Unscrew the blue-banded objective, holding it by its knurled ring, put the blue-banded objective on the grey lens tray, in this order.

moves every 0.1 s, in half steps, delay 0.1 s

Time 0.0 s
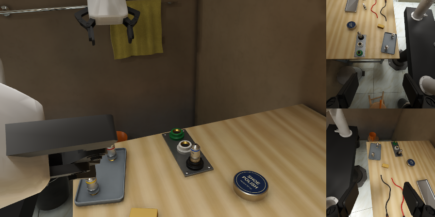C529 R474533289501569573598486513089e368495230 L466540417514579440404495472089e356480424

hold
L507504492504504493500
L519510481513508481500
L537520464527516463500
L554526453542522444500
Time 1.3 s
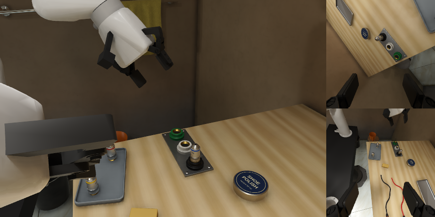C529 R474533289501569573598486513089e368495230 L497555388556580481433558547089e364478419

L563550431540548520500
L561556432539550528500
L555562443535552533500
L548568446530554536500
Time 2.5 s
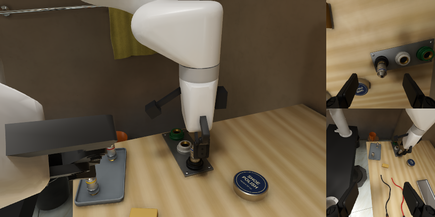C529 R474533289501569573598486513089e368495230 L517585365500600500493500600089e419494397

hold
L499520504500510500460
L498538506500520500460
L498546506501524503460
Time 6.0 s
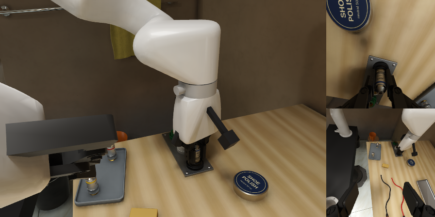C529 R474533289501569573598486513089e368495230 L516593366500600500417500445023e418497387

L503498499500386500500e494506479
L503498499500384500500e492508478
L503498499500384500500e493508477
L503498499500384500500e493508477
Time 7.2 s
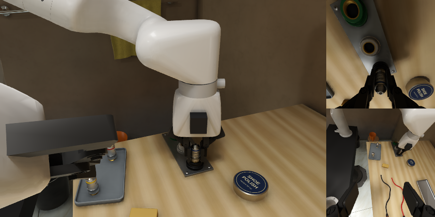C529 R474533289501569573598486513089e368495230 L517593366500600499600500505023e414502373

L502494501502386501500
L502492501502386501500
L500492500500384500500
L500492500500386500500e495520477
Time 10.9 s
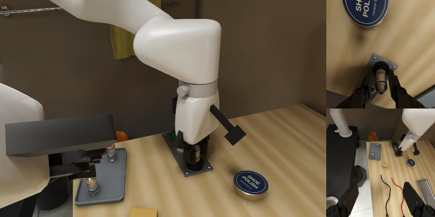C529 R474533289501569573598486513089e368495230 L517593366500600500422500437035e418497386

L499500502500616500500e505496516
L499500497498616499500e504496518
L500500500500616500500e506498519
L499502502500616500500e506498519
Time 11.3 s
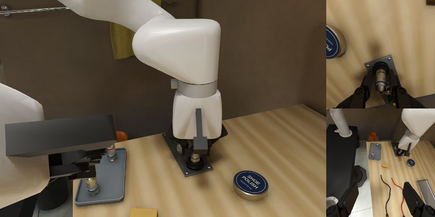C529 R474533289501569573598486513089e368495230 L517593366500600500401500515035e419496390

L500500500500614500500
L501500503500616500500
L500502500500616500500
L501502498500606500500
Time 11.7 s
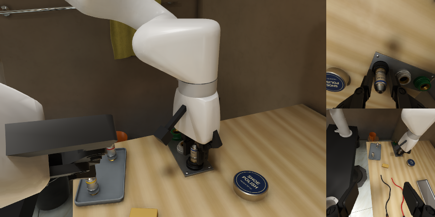C529 R474533289501569573598486513089e368495230 L517593366501600500436500577035e420495394

L500500500500592500500
L500500500500564500500
L500500500500532500500
hold
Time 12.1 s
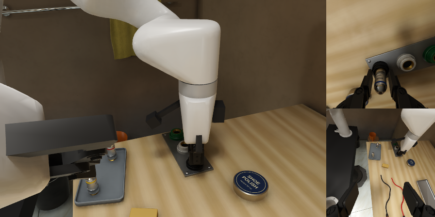C529 R474533289501569573598486513089e368495230 L517593366500600500503500600035e421495398

hold
hold
L498500499500498500465
hold
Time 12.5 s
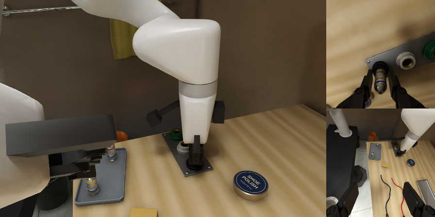C529 R474533289501569573598486513089e368495230 L517593366500600500511500599035e422495398

L500500500
hold
L500500500500496500500
L500498500500470500500
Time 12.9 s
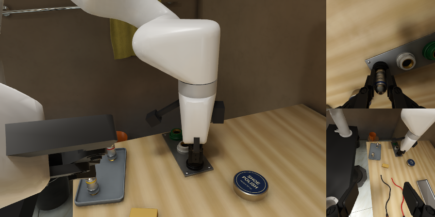C529 R474533289501569573598486513089e368495230 L517593366500600500510500600023e421495398

L500498500500440500500e495500484
L500498500500412500500e494502479
L500498500500394500500e494502479
L500498500500386500500e496502482
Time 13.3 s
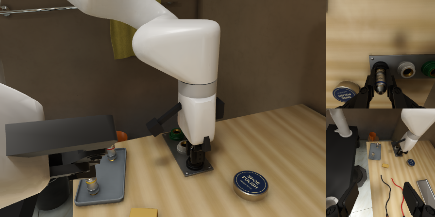C529 R474533289501569573598486513089e368495230 L517593366500600500472500596023e421495396

L500498500500384500500e496502482
L500498500500384500500e494502481
L500498500500386500500e494504481
L500498500500384500500e494504481
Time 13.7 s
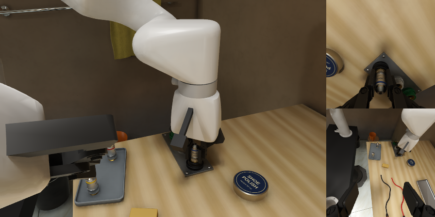C529 R474533289501569573598486513089e368495230 L517593366500600500406500535023e419496392

L500498500498384499500e494504481
L502498501498384499500
L503498499500384500500
L503498499500386500500
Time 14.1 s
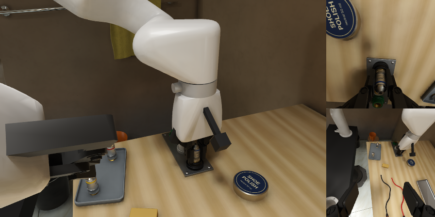C529 R474533289501569573598486513089e368495230 L516593366500600500412500453023e418496388

L503498499500386500500
L502498501500384500500e494508475
L502498501500384500500
L502498501500384500500
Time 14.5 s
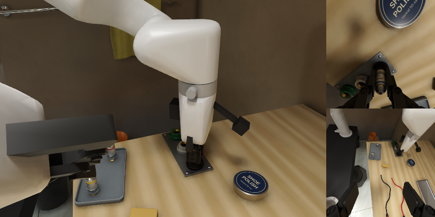C529 R474533289501569573598486513089e368495230 L516593366500600500475500403023e417498384

L502498501500386500500
L502498501500384500500
L502498501500384500500e492512474
L502498501500386500500e493514472
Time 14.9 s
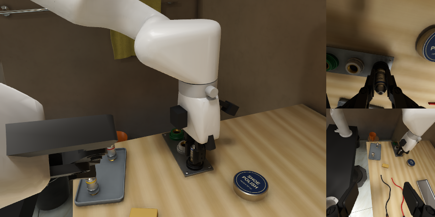C529 R474533289501569573598486513089e368495230 L516593366500600500555500417023e416499379

L502498501500386500500e492514474
L502498501500384500500
L502496501502384501500
L502496501502384501500
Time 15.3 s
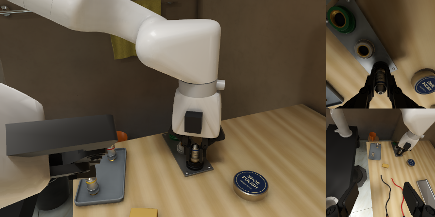C529 R474533289501569573598486513089e368495230 L517593366500600499599500484023e414502374

L502494501500384500500
L502494501500386500500e494518475
L502494501500384500500
L502494501500384500500
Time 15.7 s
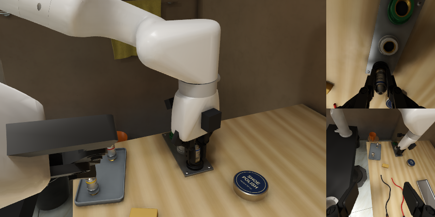C529 R474533289501569573598486513089e368495230 L517593366500600500578500562023e413505369

L502494501500386500500
L500494500500400500500
L500494500500418500500
L500494500500454500500
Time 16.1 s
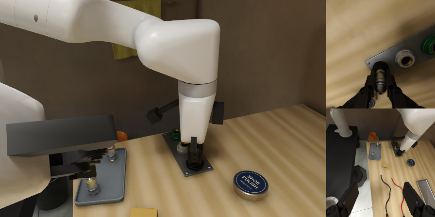C529 R474533289501569573598486513089e368495230 L517593366500600500514500599023e412508365

hold
L500494500500498500500
hold
hold
L500494500500500500512
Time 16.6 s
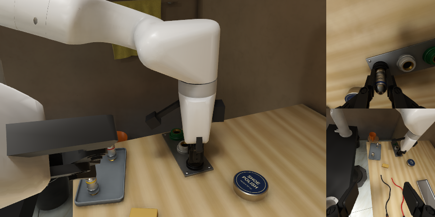C529 R474533289501569573598486513089e368495230 L517593366500600500500500600023e412509364

hold
hold
L496508501
L498504499501516503500e503506497
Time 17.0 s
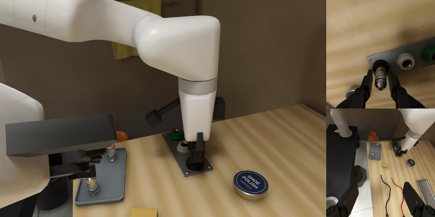C529 R474533289501569573598486513089e368495230 L517592366501600500500500600035e412509364

L500502500500546500500
L500502500500576500500
L499502502500598500500
L500500500500612500500
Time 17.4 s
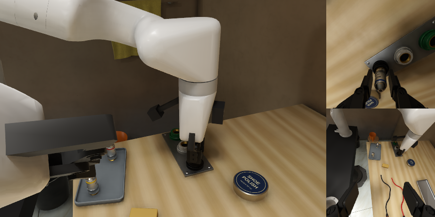C529 R474533289501569573598486513089e368495230 L517592366500600500537500593035e412508365

L499502497500616500500e504484518
L499500502500614500500e502486518
L500502500500616500500
L500500500500616500500
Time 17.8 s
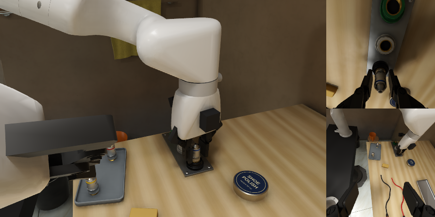C529 R474533289501569573598486513089e368495230 L517593366500600500589500545035e413505370

L500500500500616500500
L499500497500616500500
L499500502501614498500e504488520
L500500500501614498500e502488518
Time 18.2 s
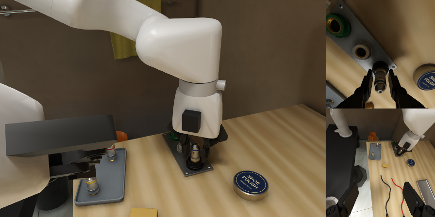C529 R474533289501569573598486513089e368495230 L517593366500600500593500463035e415501375

L500500500500616500500e506490521
L502500501500614500500e507490523
L500500500500616500500e507490523
L498500499500616500500e505490523
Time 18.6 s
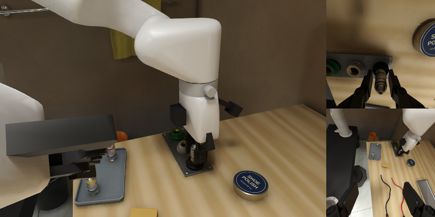C529 R474533289501569573598486513089e368495230 L517593366500600500535500406035e416499379

L499502502500616500500e506492521
L501500503500614500500
L501500498500616500500
L499502497499616502500
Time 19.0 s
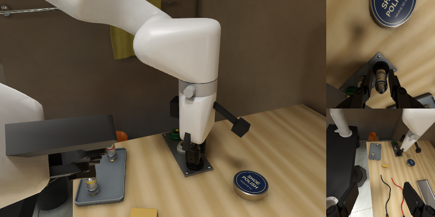C529 R474533289501569573598486513089e368495230 L517593366500600500455501411035e417497384

L500500500500614500500
L500500500500614500500
L500500500500614500500e505496516
L500500500499616502500e506498515
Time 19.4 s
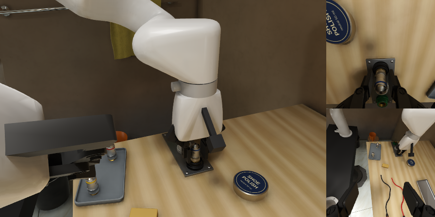C529 R474533289501569573598486513089e368495230 L517593366500600501401500484035e418496389

L500500500499616502500e505498516
L502500501500616500500e506496519
L500500500498616499500e504496520
L500500500500616500500
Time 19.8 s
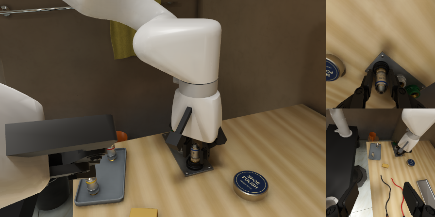C529 R474533289501569573598486513089e368495230 L517593366500600500416500554035e420496392

L499502502500614500500
L500502500500606500500
L499500502500592500500
L500500500500564500500
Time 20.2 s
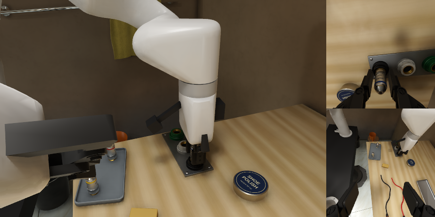C529 R474533289501569573598486513089e368495230 L517593366500600500481500598035e421495396

L500500500500532500500
L500500500
hold
hold
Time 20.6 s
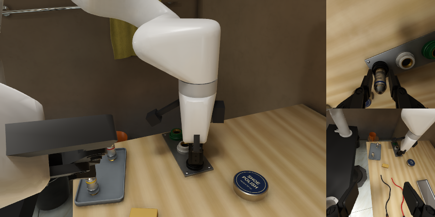C529 R474533289501569573598486513089e368495230 L517593366500600500511500599035e421495398

L500500500500498500465
hold
hold
hold
hold
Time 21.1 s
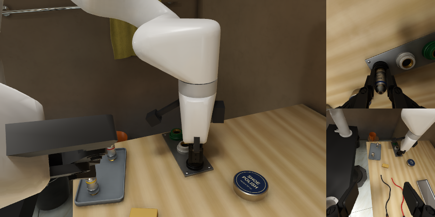C529 R474533289501569573598486513089e368495230 L517593366500600500510500599023e421495398

hold
L500500500500484500500
L500498500500456500500
L500498500500424500500
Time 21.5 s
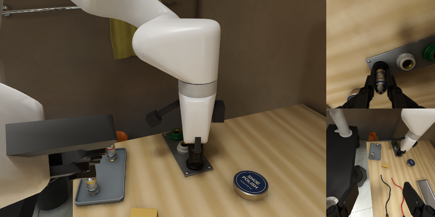C529 R474533289501569573598486513089e368495230 L517593366500600500506500600023e421495398

L500498500500402500500e494502479
L500498500500388500500e493502477
L500498500500386500500e492502478
L500498500500384500500e494502481
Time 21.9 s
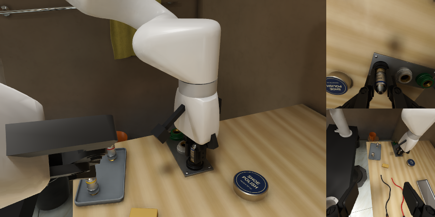C529 R474533289501569573598486513089e368495230 L517593366500600500436500577023e420495394

L500498500500384500500e494502481
L501498498498384499500e494502481
L501498498498384499500e494504481
L501498498500384500500e494504479
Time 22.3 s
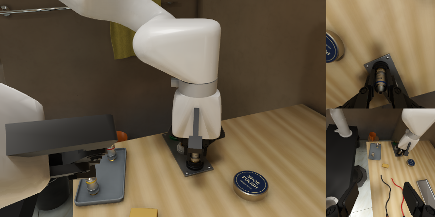C529 R474533289501569573598486513089e368495230 L517593366500600500400500504023e419496390

L501498498500386500500e494504479
L503498499500386500500
L503498499500384500500
L503498499500384500500
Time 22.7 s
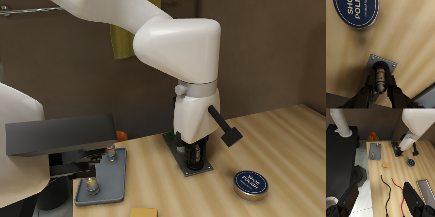C529 R474533289501569573598486513089e368495230 L516593366500600500422500437023e418497386

L503498499500386500500
L503498499500384500500e494508475
L502498501500384500500e493510472
L502498501500384500500
